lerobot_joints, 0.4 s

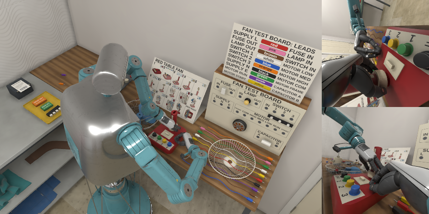R joints 26 42 -47 87 130 -47 -63, 394 -92 53, -22 72 -66, 57 65 51, 0, tips 15 41 124, 22 50 125, 4 50 124. L joints 85 18 -120 115 9 -60 48, 426 -8 67, 56 17 -81, -29 96 0, 50, tips 15 -12 124, 21 -76 125, 3 -77 125. Torso joints 350. Base. Camera -235 -810 1281, 41 57 -71, 83 -56 2
{"right_j1.pos": 25.6, "right_j2.pos": 41.6, "right_j3.pos": -46.8, "right_j4.pos": 87.0, "right_j5.pos": 130.4, "right_j6.pos": -47.0, "right_j7.pos": -63.4, "right_grip.pos": 0, "right_thumb_x.pos": 14.6, "right_thumb_y.pos": 41.0, "right_thumb_z.pos": 123.7, "right_index_x.pos": 21.9, "right_index_y.pos": 50.4, "right_index_z.pos": 125.1, "right_middle_x.pos": 4.0, "right_middle_y.pos": 49.6, "right_middle_z.pos": 124.3, "left_j1.pos": 84.8, "left_j2.pos": 17.8, "left_j3.pos": -120.1, "left_j4.pos": 114.9, "left_j5.pos": 8.7, "left_j6.pos": -59.5, "left_j7.pos": 48.1, "left_grip.pos": 52, "left_thumb_x.pos": 15.3, "left_thumb_y.pos": -11.6, "left_thumb_z.pos": 124.4, "left_index_x.pos": 21.4, "left_index_y.pos": -76.1, "left_index_z.pos": 125.4, "left_middle_x.pos": 3.5, "left_middle_y.pos": -76.7, "left_middle_z.pos": 125.2, "t1.pos": 349.7, "forward.pos": 0.0, "left.pos": 0.0, "turn_left.pos": 0.0}

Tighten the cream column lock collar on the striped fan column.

{"right_j1.pos": 25.8, "right_j2.pos": 41.4, "right_j3.pos": -47.0, "right_j4.pos": 86.5, "right_j5.pos": 130.1, "right_j6.pos": -47.1, "right_j7.pos": -63.4, "right_grip.pos": 0, "right_thumb_x.pos": 15.4, "right_thumb_y.pos": 42.9, "right_thumb_z.pos": 122.9, "right_index_x.pos": 21.4, "right_index_y.pos": 48.2, "right_index_z.pos": 124.3, "right_middle_x.pos": 3.9, "right_middle_y.pos": 49.6, "right_middle_z.pos": 124.0, "left_j1.pos": 94.6, "left_j2.pos": 24.3, "left_j3.pos": -129.5, "left_j4.pos": 108.5, "left_j5.pos": 3.6, "left_j6.pos": -15.0, "left_j7.pos": 33.6, "left_grip.pos": 37, "left_thumb_x.pos": 15.2, "left_thumb_y.pos": -21.5, "left_thumb_z.pos": 123.6, "left_index_x.pos": 21.1, "left_index_y.pos": -68.6, "left_index_z.pos": 124.4, "left_middle_x.pos": 3.7, "left_middle_y.pos": -72.6, "left_middle_z.pos": 124.3, "t1.pos": 349.9, "forward.pos": -0.1, "left.pos": 0.2, "turn_left.pos": 0.0}
